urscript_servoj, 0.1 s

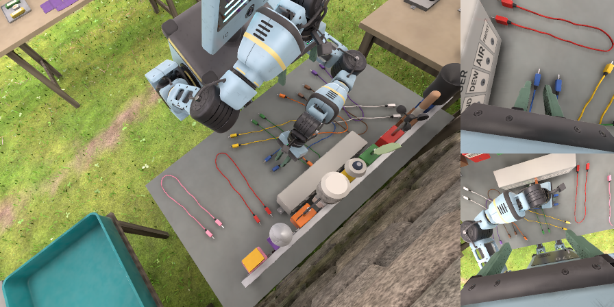R joints 145 1 -66 81 118 -115 92, 363 43 434, 0 0 -100, 0 -100 0, 110. L joints 96 19 -82 101 79 -65 -15, 439 -73 56, -4 -50 -86, -100 7 0, 26. Torso joints 414. Base. Camera 680 -348 972, -40 14 -90, 61 78 -16
servoj([2.5247, 0.0160, -1.1587, 1.4111, 2.0514, -2.0144, 1.6118]) # right
rq_move(0) # right
servoj([1.6761, 0.3230, -1.4352, 1.7634, 1.3870, -1.1394, -0.2621]) # left
rq_move(195) # left
set_torso([0.414])
set_base([0.000, 0.000, 0.0000])

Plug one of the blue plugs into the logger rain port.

servoj([2.5243, 0.0173, -1.1585, 1.4125, 2.0515, -2.0143, 1.6119]) # right
servoj([1.6768, 0.3013, -1.4365, 1.7481, 1.3817, -1.1402, -0.2551]) # left
rq_move(209) # left
